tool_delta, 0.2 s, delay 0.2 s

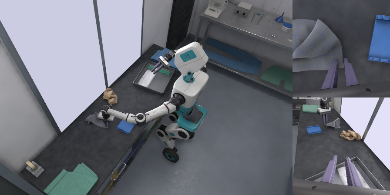R 148 1416 1461, -70 57 -43, -52 0 85, 26. L -260 1626 959, -3 100 1, 98 3 -20, 18. Base. Camera 1639, 4 78 62, 100 -6 0

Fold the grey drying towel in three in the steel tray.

R500500501 L500495503499500500492 B500500500
